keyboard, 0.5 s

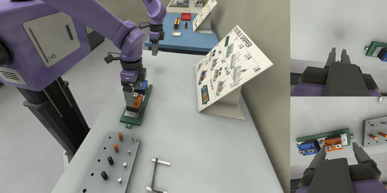R -45 348 389, 0 100 0, -23 0 -97, 88. L 57 349 763, 0 100 0, -27 0 -96, 21. Base. Camera 471, 0 68 73, 100 0 0

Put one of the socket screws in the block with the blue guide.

R> d8 f2 s111 x64
